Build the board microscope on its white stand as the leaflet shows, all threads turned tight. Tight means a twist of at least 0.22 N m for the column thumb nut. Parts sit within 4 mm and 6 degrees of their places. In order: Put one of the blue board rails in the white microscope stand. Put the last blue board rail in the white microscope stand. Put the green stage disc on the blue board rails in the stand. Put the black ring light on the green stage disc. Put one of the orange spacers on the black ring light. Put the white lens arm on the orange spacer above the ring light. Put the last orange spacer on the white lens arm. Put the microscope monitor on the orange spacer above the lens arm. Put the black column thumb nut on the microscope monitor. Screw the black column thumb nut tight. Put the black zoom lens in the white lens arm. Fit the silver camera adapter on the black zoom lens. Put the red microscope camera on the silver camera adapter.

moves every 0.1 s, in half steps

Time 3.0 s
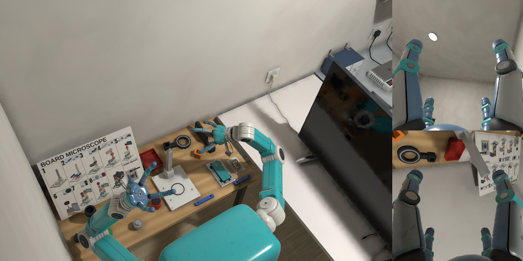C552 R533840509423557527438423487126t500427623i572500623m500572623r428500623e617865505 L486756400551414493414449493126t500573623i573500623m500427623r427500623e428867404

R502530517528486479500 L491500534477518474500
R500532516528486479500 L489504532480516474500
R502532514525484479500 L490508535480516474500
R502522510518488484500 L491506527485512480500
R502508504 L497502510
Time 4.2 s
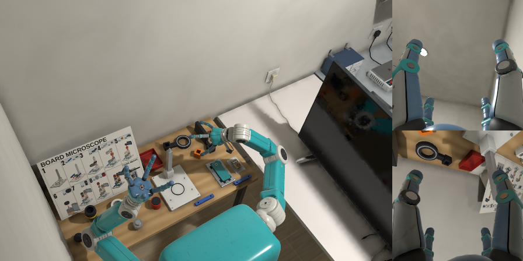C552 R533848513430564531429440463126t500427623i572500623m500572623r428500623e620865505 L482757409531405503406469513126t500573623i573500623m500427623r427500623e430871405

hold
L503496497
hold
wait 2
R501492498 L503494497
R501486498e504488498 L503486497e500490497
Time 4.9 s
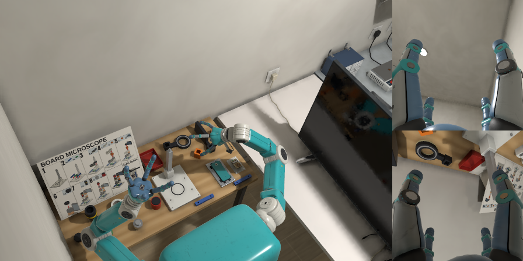C552 R533848513430564531429440463126t500427623i572500623m500572623r428500623e620865505 L483757409531405503406469513126t500573623i573500623m500427623r427500623e430870405

R503478497502500501500e508476496 L503480497e503484497
R503472497e511470496 L502474494e507482498
R501468498e509464495 L501468496e510476500
R501460498e507456495 L503460497e510468500
R503452497e504452495 L503454497e508462499
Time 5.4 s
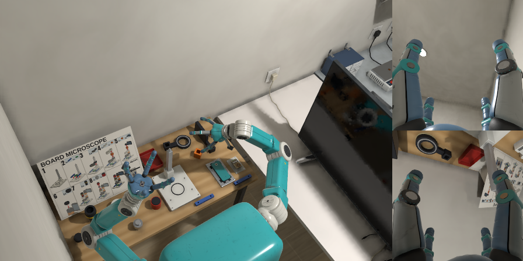C552 R533840513429564531429440463126t500427623i572500623m500572623r428500623e622856504 L483749408531405503406469513126t500573623i573500623m500427623r427500623e431863405

R501446498e504448495 L501448498e507456498
R501450498e504450495 L500450497e508458499
R501458498e504456495 L500458497e508466499
R501464498e504464495 L501464498e507472498
R501462498e504462495 L501462498e507468498
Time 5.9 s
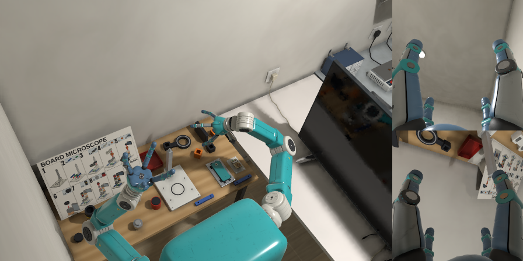C552 R533829513429564531429440463126t500427623i572500623m500572623r428500623e623843503 L483738408531405503406469513126t500573623i573500623m500427623r427500623e433852404

R500462497e504462495 L503462497e507468498
R500462497e504462495 L501462498e507470498
R501460498e504460495 L501460498e507466498
R501460498e504460495 L501460498e507466498
R501458498e503458497 L501458498e507464498
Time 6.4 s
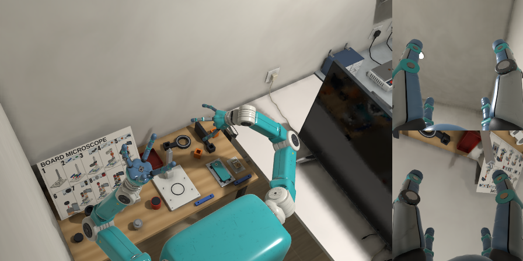C552 R533818513429564531429440463126t500427623i572500623m500572623r428500623e624832501 L483727408531405503406469513126t500573623i573500623m500427623r427500623e435843404

R501456498e503458497 L501458498e507464498
R501458498e503458497 L501460498e507466498
R501460498e503460497 L501460498e507466498
R501456498e503458497 L501456498e504462498
R500456500e503458497 L501456498e504460498
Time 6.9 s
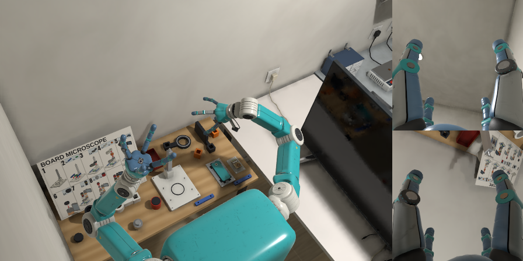C552 R533807513429564531429440463126t500427623i572500623m500572623r428500623e625820500 L483716408531405503406469513126t500573623i573500623m500427623r427500623e437833403

R501458498e503458497 L500458497e506464499
R501460498e503460497 L501458498e506466499
R501456498e501456498 L501456498e504460498
R501456498e501456498 L501456498e504462498
R501456498e501456498 L500456497e504460498
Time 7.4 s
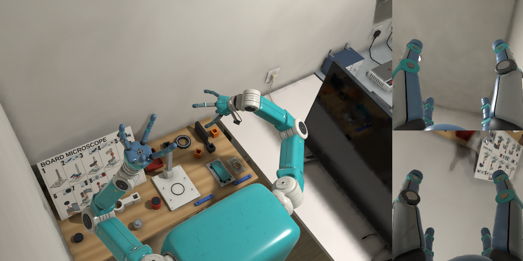C552 R533796513429564531429440463126t500427623i572500623m500572623r428500623e625809500 L483705408531405503406469513126t500573623i573500623m500427623r427500623e438822403

R501454498e501456498 L501454498e503460500
R501456498e501456498 L501456498e503462500
R501456498e501456498 L501456498e503462500
R501456498e501456498 L501456498e503460500
R501458498e501460498 L501460498e503464500
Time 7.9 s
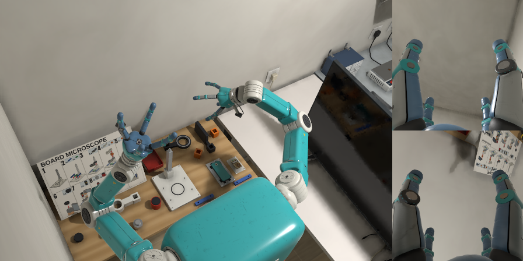C552 R533784513429564531429440463126t500427623i572500623m500572623r428500623e626797499 L483693408531405503406469513126t500573623i573500623m500427623r427500623e439811403

R501460498e501462498 L500460497e501466498
R501460498e501460498 L500460497e501464498
R500460497e501460498 L503460497e503464500
R500460497e501458498 L503460497e503464500
R501456498e500456500 L501456498e503460500
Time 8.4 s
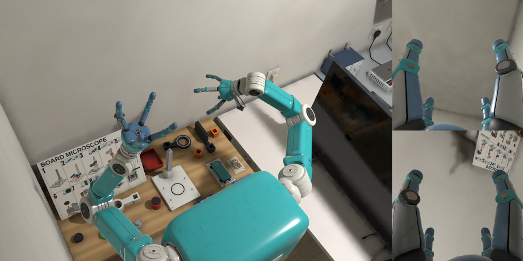C552 R533774513429564531429440463126t500427623i572500623m500572623r428500623e626786499 L483683408531405503406469513126t500573623i573500623m500427623r427500623e439801403

R501456498e501456498 L501456498e503460500
R501456498e501456498 L501456498e503460500
R501456498e503456500 L503458497e501462498
R501462498e504458498 L501462498e503466500
R501468498e504464498 L501468498e504474498
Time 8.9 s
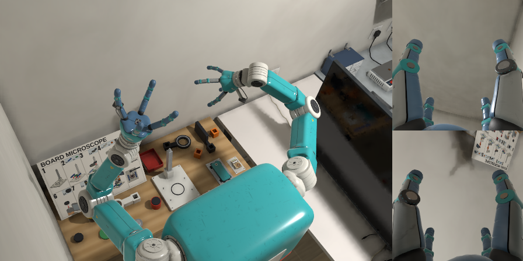C552 R533763513429564531429440463126t500427623i572500623m500572623r428500623e627774499 L483672409531405503406469513126t500573623i573500623m500427623r427500623e440790403

R501476498e503474500 L501476498e504478498
R501482498500500500500e501482498 L503484497e500490500
R501490498 L500490497
hold
hold
